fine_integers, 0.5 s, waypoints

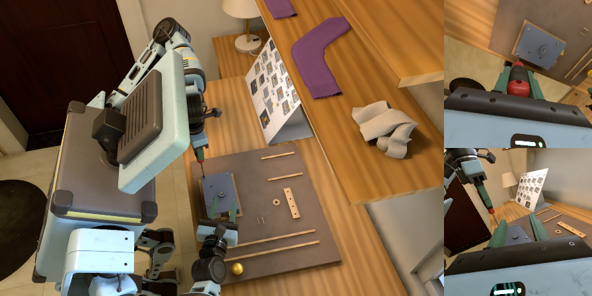R 388 -79 206, 33 94 -6, 94 -33 0, 46. L 331 123 217, 0 0 -100, 22 -97 0, 33. Base. Camera 370 -632 1152, 3 63 -78, 99 -14 -7
38768,-7862,20575,-15042,-10620,-14201,4629,33147,12329,21694,-31196,-3531,-3,3266,0,0,0

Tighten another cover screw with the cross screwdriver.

38797,-7855,20523,-15042,-10619,-14199,4630,33144,12293,21155,-31107,-4404,-21,2014,0,-4,0
